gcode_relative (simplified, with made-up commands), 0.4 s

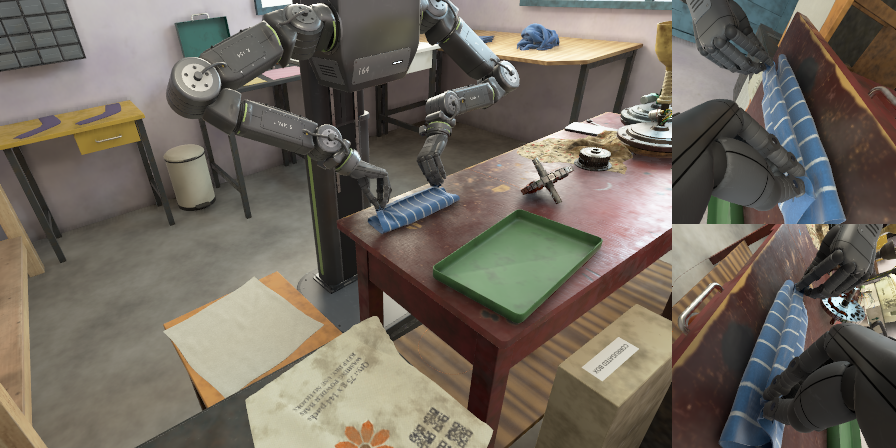R 314 -184 804, 41 -2 -91, 21 98 7, 0, tips 12 32 105, 19 42 105, 4 41 106, -11 38 102, -23 39 92. L 323 -4 804, 41 -2 -91, -12 99 -7, 0, tips 12 -32 105, 18 -42 105, 2 -41 105, -11 -38 102, -23 -40 92. Base. Camera 1007 -778 1305, -71 48 -52, 59 80 -7

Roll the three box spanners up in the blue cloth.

T1 G91 G1 X-4.0 Y0.3 Z-10.8 A0.2 B-0.6 C0.0 S26.6
T1 M100 (thumb) -2.0 -29.5 5.2
T1 M100 (index) 0.3 28.2 2.8
T1 M100 (middle) -1.0 21.7 0.9
T1 M100 (ring) -0.8 20.3 -0.3
T1 M100 (little) -0.1 22.2 0.8
T2 G91 G1 X-4.3 Y0.8 Z-10.4 A0.1 B-0.7 C-0.1 S26.2
T2 M100 (thumb) -1.5 27.8 4.5
T2 M100 (index) 1.0 -26.0 3.1
T2 M100 (middle) 0.8 -20.2 2.2
T2 M100 (ring) -0.2 -19.8 0.2
T2 M100 (little) -0.6 -20.3 0.3
